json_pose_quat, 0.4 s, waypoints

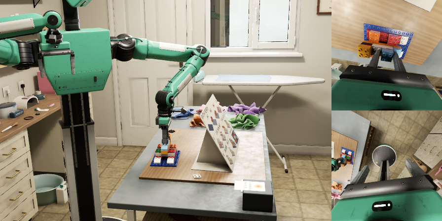R 404 -130 1348, 0 0 -100, 0 -100 0, 110. L 329 357 956, 0 -2 -100, 86 -51 0, 40. Base. Camera 1979 -308 1604, -89 36 -27, 39 92 -3
{"right": {"position": [0.404, -0.130, 1.348], "rotation": [0.001, 1.000, 0.000, -0.001], "gripper": 0.110}, "left": {"position": [0.329, 0.357, 0.956], "rotation": [0.006, 0.870, 0.494, -0.006], "gripper": 0.040}, "base": [0.000, 0.000, 0.000]}

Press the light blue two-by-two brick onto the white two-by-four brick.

{"right": {"position": [0.404, -0.130, 1.347], "rotation": [0.000, 1.000, 0.000, -0.001]}, "left": {"position": [0.328, 0.357, 0.964], "rotation": [0.002, 0.870, 0.494, 0.000]}}
